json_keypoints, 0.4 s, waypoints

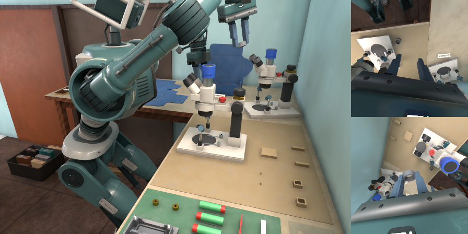R 453 -18 368, 22 8 -97, -87 -44 -24, 29. L 333 141 192, 15 -10 -98, 54 84 0, 43. Base. Camera 325 -852 472, -9 91 -41, 100 10 -1
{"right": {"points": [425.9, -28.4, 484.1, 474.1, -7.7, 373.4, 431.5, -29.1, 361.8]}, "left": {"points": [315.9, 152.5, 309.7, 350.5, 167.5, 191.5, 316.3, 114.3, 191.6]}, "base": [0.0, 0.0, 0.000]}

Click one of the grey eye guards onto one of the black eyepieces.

{"right": {"points": [294.5, -22.9, 450.6, 339.3, -4.9, 340.3, 325.8, -18.5, 334.4]}, "left": {"points": [316.2, 152.7, 309.7, 350.8, 167.8, 191.4, 316.7, 114.6, 191.6]}, "base": [-0.1, 0.1, 0.000]}
